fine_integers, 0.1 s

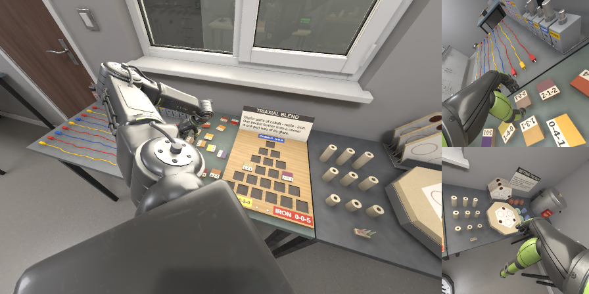R 447 -145 479, 0 0 -100, 100 0 0, 96, tips 15 -12 123, 21 106 124, 4 106 125, -13 107 122, -28 104 102. L 171 644 38, -1 1 -100, 71 -70 -1, 47, tips 16 -15 124, 24 -77 125, 7 -78 125, -10 -40 66, -21 -39 59. Base. Head 63 49. Camera 57 71 596, 30 58 -75, 89 -46 0
44675,-14501,47860,-22208,-22200,33,9600,1497,-1207,12306,2111,10565,12424,396,10632,12532,-1253,10669,12163,-2814,10436,10223,17124,64421,3780,-28869,-12117,170,4707,1553,-1547,12420,2404,-7735,12529,668,-7771,12527,-999,-3997,6593,-2115,-3923,5921,0,0,0,10909,8497

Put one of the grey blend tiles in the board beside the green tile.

44673,-14493,47861,-22208,-22202,41,9600,1492,-1200,12307,2112,10562,12425,393,10631,12533,-1256,10666,12164,-2816,10434,10224,17102,64414,2941,-28869,-12117,177,4712,1558,-1534,12421,2394,-7725,12526,665,-7712,12529,-1001,-3997,6606,-2085,-3926,5924,0,2,-2,10879,8496
